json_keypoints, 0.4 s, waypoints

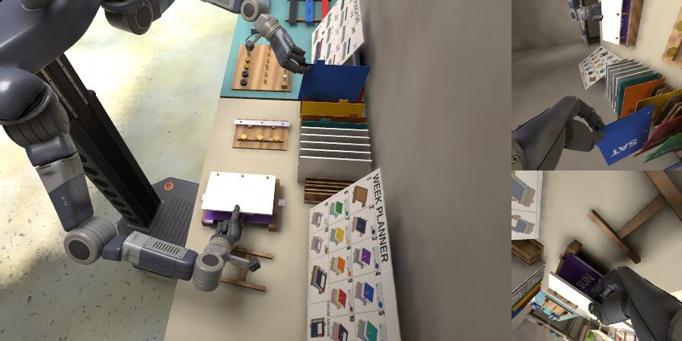R 488 -149 97, -12 99 4, 2 4 -100, 0, tips 15 37 124, 24 52 125, 5 52 125, -10 43 56, -22 42 51. L 586 306 271, 85 14 -50, -17 98 -2, 0, tips 16 -41 124, 23 -53 125, 8 -51 125, -10 -40 59, -21 -39 54. Base. Camera 694 -528 956, -19 52 -84, 96 28 -5
{"right": {"points": [502.1, -268.1, 91.9, 487.7, -149.5, 106.8, 488.2, -148.6, 86.8], "thumb": [15.1, 36.9, 124.1], "index": [24.3, 52.2, 124.7], "middle": [5.2, 51.9, 125.1], "ring": [-10.1, 43.2, 56.0], "little": [-21.8, 41.6, 50.5]}, "left": {"points": [484.2, 289.3, 331.7, 584.7, 316.1, 271.0, 588.2, 296.4, 271.4], "thumb": [16.0, -41.3, 123.8], "index": [23.0, -52.5, 124.9], "middle": [8.3, -51.2, 125.2], "ring": [-9.7, -40.0, 59.4], "little": [-21.1, -39.4, 53.5]}, "base": [0.0, 0.0, 0.000]}

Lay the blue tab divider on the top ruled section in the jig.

{"right": {"points": [501.8, -268.5, 92.3, 487.7, -149.9, 107.5, 488.1, -149.0, 87.0], "thumb": [16.1, 57.7, 116.0], "index": [22.3, 45.0, 121.7], "middle": [5.1, 43.7, 121.0], "ring": [-10.5, 42.7, 55.9], "little": [-21.1, 40.7, 51.0]}, "left": {"points": [483.7, 288.7, 389.4, 584.4, 315.1, 328.9, 587.9, 295.5, 329.4], "thumb": [19.3, -70.0, 109.4], "index": [20.2, -39.3, 119.0], "middle": [4.4, -37.0, 117.2], "ring": [-9.7, -41.1, 57.3], "little": [-21.2, -40.6, 51.4]}, "base": [0.0, 0.1, 0.000]}
